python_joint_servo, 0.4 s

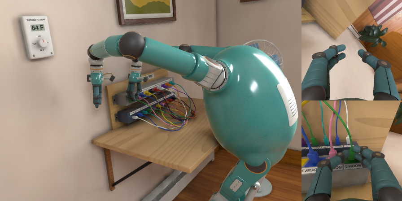R joints 117 17 -74 59 94 -84 -26, 541 136 177, 9 14 -99, -7 99 13, 8, tips 0 -14 145, 12 10 146, -12 14 147. L joints 140 86 -123 90 110 -77 -22, 525 416 233, 11 7 -99, -71 70 -3, 30, tips 0 24 146, 12 -23 147, -12 -23 146. Torso joints 438. Base. Camera -392 1178 553, 59 -76 -27, -80 -60 -9
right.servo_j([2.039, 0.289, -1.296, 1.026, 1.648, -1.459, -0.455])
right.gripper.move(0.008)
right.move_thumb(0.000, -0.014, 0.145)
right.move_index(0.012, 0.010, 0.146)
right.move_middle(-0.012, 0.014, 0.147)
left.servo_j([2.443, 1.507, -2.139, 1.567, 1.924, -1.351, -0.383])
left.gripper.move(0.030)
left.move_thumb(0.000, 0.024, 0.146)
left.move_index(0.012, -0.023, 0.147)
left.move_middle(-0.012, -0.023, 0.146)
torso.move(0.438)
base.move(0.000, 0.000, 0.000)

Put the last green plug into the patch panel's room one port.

right.servo_j([2.039, 0.289, -1.296, 1.030, 1.649, -1.458, -0.453])
right.gripper.move(0.031)
right.move_thumb(0.000, -0.025, 0.146)
right.move_index(0.012, 0.023, 0.147)
right.move_middle(-0.012, 0.023, 0.147)
left.move_thumb(0.000, 0.025, 0.145)
left.move_index(0.012, -0.023, 0.146)
